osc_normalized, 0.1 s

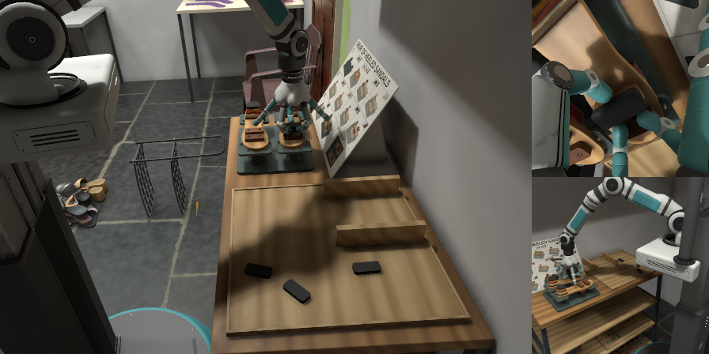R 604 256 890, 0 -1 -100, -18 -98 1, 37, tips 0 -27 133, 108 -35 133, 16 21 132, -16 21 132, -107 -34 135. Base. Camera 297 -762 1442, 17 81 -56, 97 -24 -4

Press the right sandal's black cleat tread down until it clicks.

[0.001, -0.001, 0.006, 0.000, 0.000, 0.000, 0.53, 0.000, 0.000, 0.000, 0.000, 0.000, 0.000, 0.000, 0.000, 0.000, 0.000, 0.000, 0.000, 0.000, 0.000, 0.000, 0.000, 0.000, 0.000]
